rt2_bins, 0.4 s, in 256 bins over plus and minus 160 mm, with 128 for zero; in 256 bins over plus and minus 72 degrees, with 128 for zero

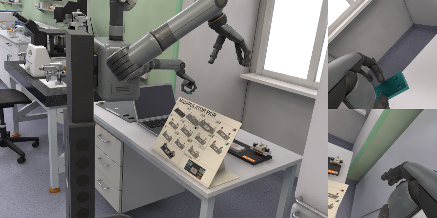R 337 -448 531, 0 0 -100, 98 -19 0, 96, tips 17 -13 122, 29 106 123, 6 107 125, -18 107 121. L 704 509 138, -1 -1 -100, -100 2 1, 14, tips 17 -26 108, 26 -67 109, 6 -45 63, -14 -43 56. Base. Camera -335 -1431 715, 39 87 -31, 92 -39 7

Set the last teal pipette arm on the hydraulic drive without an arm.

0 128 128 128 128 128 128 0 128 128 128 128 128 128 128 128 128 128 128 128 129 128 128 128 128 128 255 129 126 126 128 130 126 128 128 128 128 128 128 128 128 103
